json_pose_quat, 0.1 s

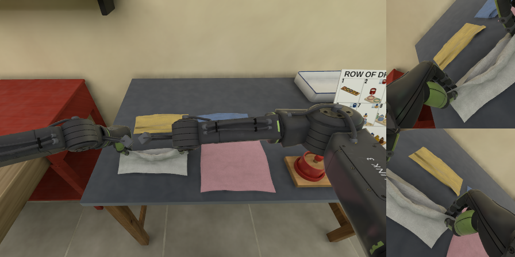R 478 41 76, 0 1 -100, 100 8 0, 1, tips 15 41 123, 21 55 126, 4 59 125, -12 50 122, -27 53 109. L 479 232 72, 0 0 -100, -99 16 0, 0, tips 16 -38 123, 21 -52 126, 4 -51 125, -12 -47 122, -28 -49 109. Base. Head 0 46. Camera 104 2 575, 69 0 -72, 0 -100 0
{"right": {"position": [0.478, 0.041, 0.076], "rotation": [0.003, -0.678, -0.735, -0.002], "gripper": 0.001, "thumb": [0.015, 0.041, 0.123], "index": [0.021, 0.055, 0.126], "middle": [0.004, 0.059, 0.125], "ring": [-0.012, 0.050, 0.122], "little": [-0.027, 0.053, 0.109]}, "left": {"position": [0.479, 0.232, 0.072], "rotation": [0.000, 0.647, -0.762, 0.003], "gripper": 0.000, "thumb": [0.016, -0.038, 0.123], "index": [0.021, -0.052, 0.126], "middle": [0.004, -0.051, 0.125], "ring": [-0.012, -0.047, 0.122], "little": [-0.028, -0.049, 0.109]}, "base": [0.000, 0.000, 0.000], "head": [0.000, 0.804]}

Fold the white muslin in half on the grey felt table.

{"right": {"position": [0.475, 0.039, 0.090], "rotation": [0.003, -0.672, -0.741, -0.001], "gripper": 0.000, "thumb": [0.017, 0.056, 0.116], "index": [0.020, 0.042, 0.121], "middle": [0.004, 0.055, 0.123], "ring": [-0.012, 0.052, 0.121]}, "left": {"position": [0.477, 0.233, 0.088], "rotation": [-0.002, 0.650, -0.760, 0.000], "thumb": [0.017, -0.056, 0.116], "index": [0.020, -0.040, 0.121], "middle": [0.004, -0.046, 0.122]}}
